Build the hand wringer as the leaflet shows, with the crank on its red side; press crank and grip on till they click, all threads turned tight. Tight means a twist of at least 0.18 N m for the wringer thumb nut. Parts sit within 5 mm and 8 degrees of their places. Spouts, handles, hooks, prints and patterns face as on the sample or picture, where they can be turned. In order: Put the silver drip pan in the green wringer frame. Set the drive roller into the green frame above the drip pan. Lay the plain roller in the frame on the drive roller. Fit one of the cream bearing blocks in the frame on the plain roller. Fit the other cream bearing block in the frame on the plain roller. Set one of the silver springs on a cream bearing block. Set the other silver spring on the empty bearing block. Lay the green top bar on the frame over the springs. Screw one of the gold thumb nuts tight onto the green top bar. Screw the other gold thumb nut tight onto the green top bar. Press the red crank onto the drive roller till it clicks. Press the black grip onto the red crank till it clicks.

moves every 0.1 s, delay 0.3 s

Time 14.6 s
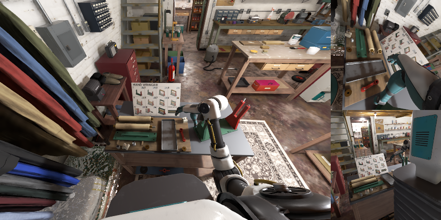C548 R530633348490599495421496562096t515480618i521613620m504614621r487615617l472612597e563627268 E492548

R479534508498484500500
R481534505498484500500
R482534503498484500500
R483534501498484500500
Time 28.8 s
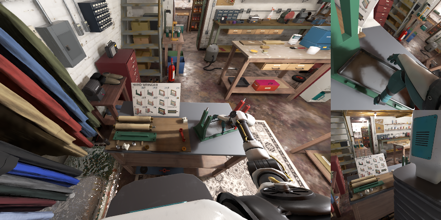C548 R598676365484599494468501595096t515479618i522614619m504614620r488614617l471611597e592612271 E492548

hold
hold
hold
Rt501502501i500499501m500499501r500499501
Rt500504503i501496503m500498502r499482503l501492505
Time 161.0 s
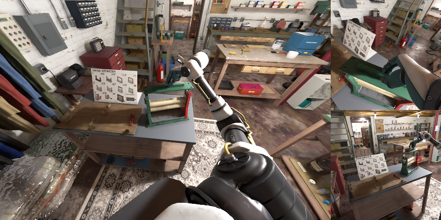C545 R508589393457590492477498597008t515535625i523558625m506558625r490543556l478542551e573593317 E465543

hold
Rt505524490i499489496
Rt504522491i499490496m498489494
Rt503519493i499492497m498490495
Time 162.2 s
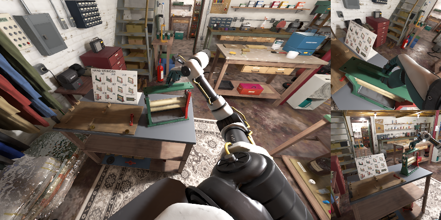C545 R508589393458590491474497596009t515534625i523559626m507558625r490543556l478542551e573592317 E465543

R500510498
R500509498t505526490m500488494
R500508498t505527489i498489496m500487493
R501505498
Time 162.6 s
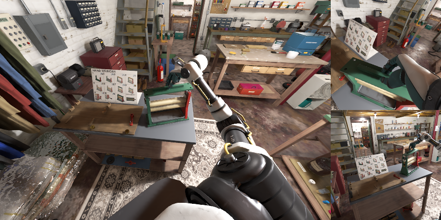C545 R507592393458590490474498596009t515534625i523558625m506558625r490543556l478542551e573594316 E465543

Rt505526489i499489496
Rt505525490i499490496
R500497498t505524491m498488494
Rt504523491i498491497
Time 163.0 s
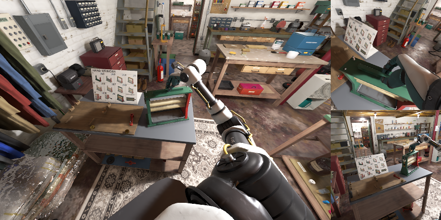C545 R507597393458590490474498596008t515535625i523558625m507558625r490543556l478542551e574595315 E465543

Rm499489494
hold
Rt505522492i499491497
hold
R499500498t503516495i499494498m499492496
Rt501506499i499498500m499497499
Rt500499500i500501500m500501500
Rt500497500i500503500m500503500
Rt500495499i500505499m501505499
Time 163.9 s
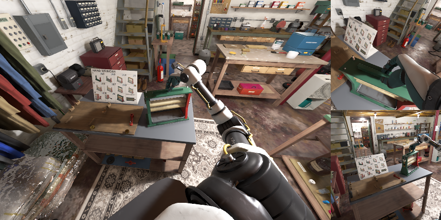C545 R507598393458590491474498596009t515534625i523558625m507558625r490543556l478542551e574595315 E465543

Rt500485499i500516500m500516500r500500503l500498504
Rt500488499i501513500m500513500r500499504l500499503
Rt500492500i501508500r500498507l501498506
Rr500499504l501500503
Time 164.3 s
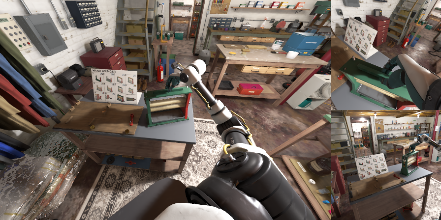C545 R507597394458590491474498596015t515531625i523561625m507561625r490543556l478542551e574596315 E465543

Rr500501503l500500503
R500499498t500501500r500500502l500500502
R500491498r500500502
R498482497
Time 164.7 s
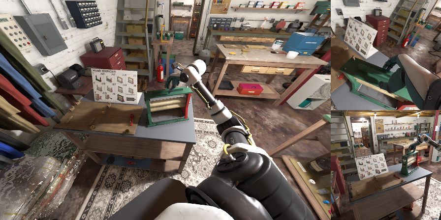C545 R507597394458590490474498596040t515519624i524574625m507574625r490541562l479540556e574596315 E465543

R490475493502496500500r500499501l501500501
R480475486504491500500r500499501
R469476478507487500500r500499501
R462479473509484500500r500500501
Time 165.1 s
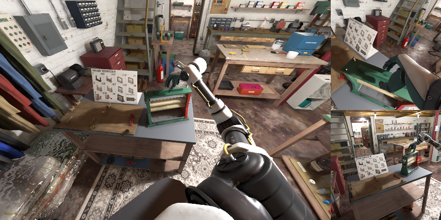C545 R507594393458590491474498596039t515520624i524574625m507574625r490541564l478540558e573594316 E465543

R459485471510483500500l500499501
R459491470510482501500
R460500469510482501500
R460509469511482501500
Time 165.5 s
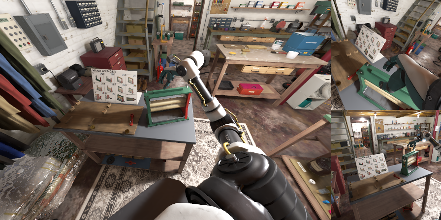C545 R497585386459591491459490591039t515520624i524574625m507574625r490540566l479540559e565596319 E465543

R460519469510482500500
R461528470510482499500
R462535472509482497500
R464539475508482494500
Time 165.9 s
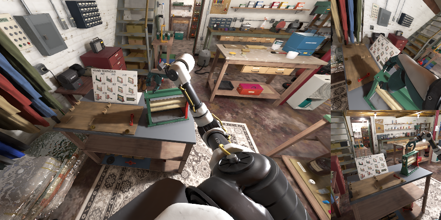C545 R481584375460591495439477576039t515520624i524574625m507574625r490540566l479539560e552605317 E465543

R466538480506482492500
R468537484505482491500
R469536487505482491500
R469536488505482491500
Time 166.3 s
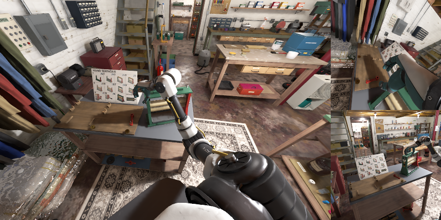C545 R467597364465593497421472555039t515520624i524574625m507574625r490540566l479539560e535616308 E465543

R470535490504482491500
R470535491504482492500
R470538492504482492500
R470540492504481493500
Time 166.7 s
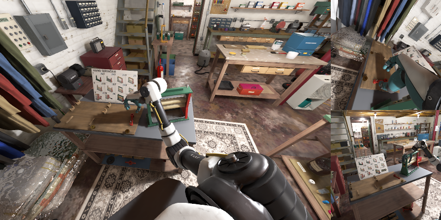C545 R455611359477597496407480532039t515520624i524574625m507574625r490540566l479539560e517619299 E465543

R472543493504481493500
R476546494504481493500
R484548496504482494500
R492548498503484496500
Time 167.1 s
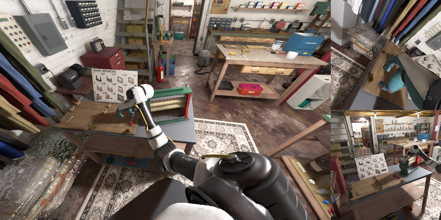C545 R444626356489599496401489507039t515520624i524574625m507574625r490540566l479539560e504617295 E465543

R501537500502488497500
R507524502501491498500
R506511502
hold
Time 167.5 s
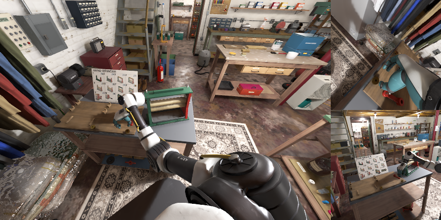C545 R437645354498600499402498482039t515520624i524574625m507574625r490540566l479539560e499614295 E465543

hold
hold
hold
hold
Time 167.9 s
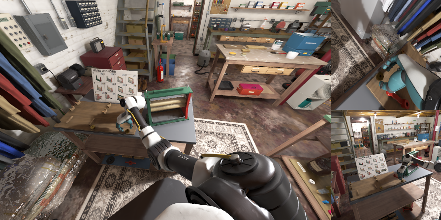C545 R439652355500600500404500474039t515520624i524574625m507574625r490540566l479539560e500613296 E465543

hold
hold
hold
R499501499
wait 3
R500506499
R500512499499500500500
R500516499
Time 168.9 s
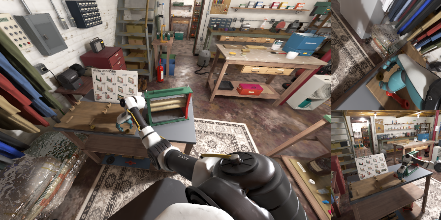C545 R439652355500600500403500474039t515520624i524574625m507574625r490540566l479539560e500613296 E465543

R500515499500500500500
R500512499
R500510499
hold
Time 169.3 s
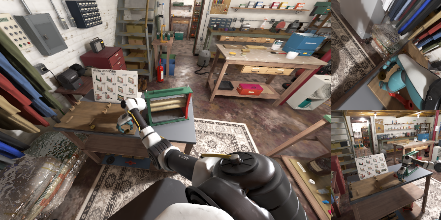C545 R439656355500600499403500474039t515520624i524574625m507574625r490540566l479539560e500613297 E465543

hold
hold
Rt500505500i500494500m500495500
Ri500490500m500490500
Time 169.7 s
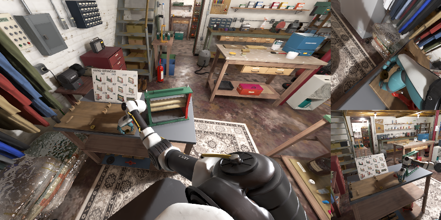C545 R439659355500600499403500474039t515520624i524574625m507574625r490540566l479539560e500614297 E465543

Rt500505500i500495500m500496500
Rt500504500i500495500m500496500
Rt500504500m500497500
Rt500501500i500499500m499500500
Rt502516496i499493498m499495498r500500498l500501498
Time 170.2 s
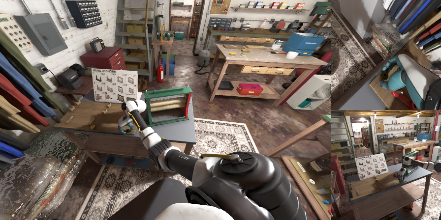C545 R439659355500600499403500474026t515525624i524566625m507567625r490540566l479539560e500614297 E465543

Rt503529489i498487495m499489495r500500497l501500497
Rt503528489i498486495m500487495r500500497l501500497
R500497499t502523492m500488496r500500497l501501497
R500492499i498485496r500500497l501500497
R500485499t502521493r500500497l500500498
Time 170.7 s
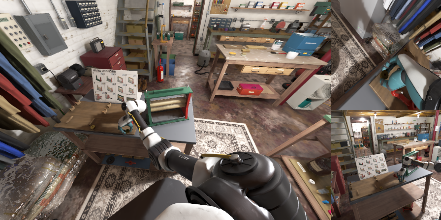C545 R439659355500600499403500474022t515528624i524565625m506565625r490540565l479539559e500614297 E465543

R499480499t502520494i498488497m499490496r500500497l500500498
R499479499t501516495i498490497m500492497l500500498
R500482499t501513497i498492498m500494498r500501497l500501498
R500490498t501512497i498493498m500495498l500501498
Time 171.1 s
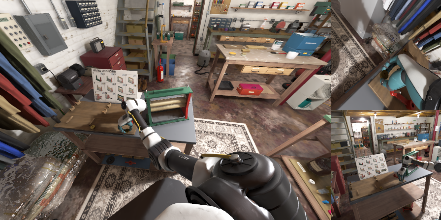C545 R439657355500600499403500474021t515529624i525565625m506565625r490540561l479539555e500614297 E465543

Rt501512497
Rt501511497r499501499l500501499
Ri499494498
R500500499i499493498r500501499l500501499
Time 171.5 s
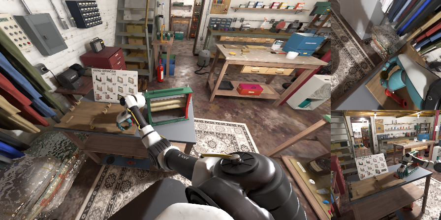C545 R439649355500600500403500474022t515528624i524565626m506565625r490541557l479540552e499613297 E465543

Rt501514496r500502499
Rt502517495i498491497m500493497
Rt502518495i498490497
Rm500492497
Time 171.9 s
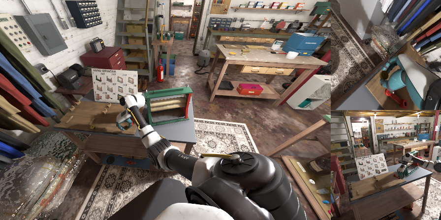C545 R439649355500600499403500474022t515528624i524564625m506565625r490542556l478542551e499613297 E465543

R501496500t502520494i498489497
R502487503501501500500
R505473507502501499500
R509460511503502499500
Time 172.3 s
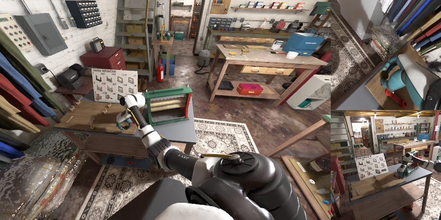C545 R439649355500600499403500474021t515528624i524564625m506564624r490543556l478542551e499613297 E465543

R512451514503502499500t502518495i499490497
R515446515503503501500
R518444516504502503500
R521446516505501506500t501516495i498491497m500493498
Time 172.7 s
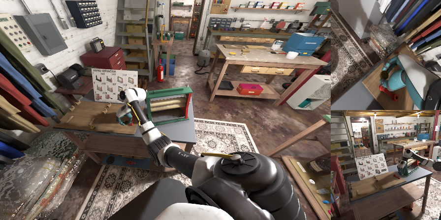C545 R442637359501600502403501476021t515528624i524565626m506564625r490543556l478542551e499611299 E465543

R523446518505499509500t501515496m500494498
R525448520505499512500
R527450522503502513500t501514496
R528453522500507511500
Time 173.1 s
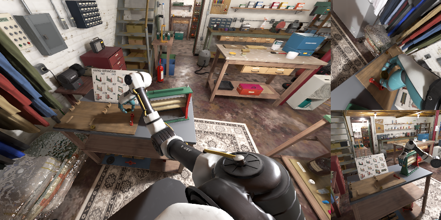C545 R449616366495600508403497478021t515528624i524564625m506565625r490543556l478542551e503607307 E465543

R532457523497511506500t502515496
R538463524495514501500t502516496
R545472524496514496500
R551481523497511494500
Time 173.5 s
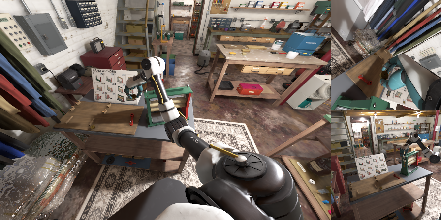C545 R459596376480597511403482483022t515528624i524564625m506565625r490543556l478542551e516601318 E465543

R553489521499508493500
R555494520500505493500
R555498519501503494500
R557500519501501494500t502515496i499492498
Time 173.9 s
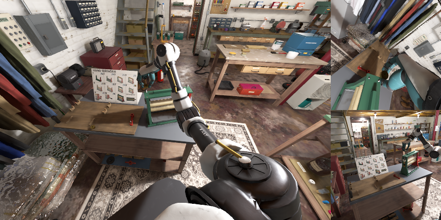C545 R477585386487599509401487500022t515528624i524564625m506565625r490543556l478542551e529593327 E465543

R557503519500502495500
R557505519499503497500
R555508518498506498500t501514496
R556510518497508498500
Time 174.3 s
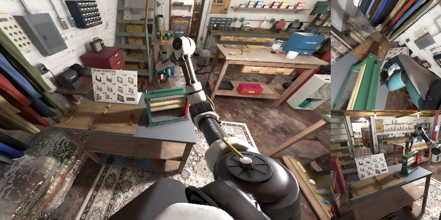C545 R500585394495599510400495504022t515528624i524564625m506565625r490543556l478542551e542587330 E465543

R554512516496510499500t501513497m500495498
R552512515495511499500
R544512511495511499500
R532509507496509499500i498493498
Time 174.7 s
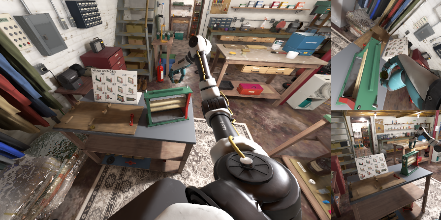C545 R522588402499600506401498513022t515528624i524564625m506565625r490543556l478542551e554581331 E465543

R519506503
R508502500500502500500t502512497
hold
hold
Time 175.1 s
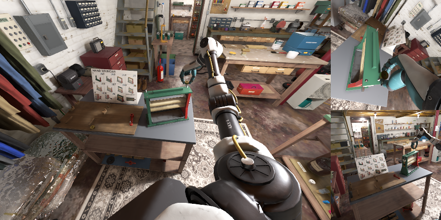C545 R537592407500600500403500525022t515528624i524564625m506565625r490543556l478542551e560576331 E465543

hold
Rt501513497
hold
hold
hold
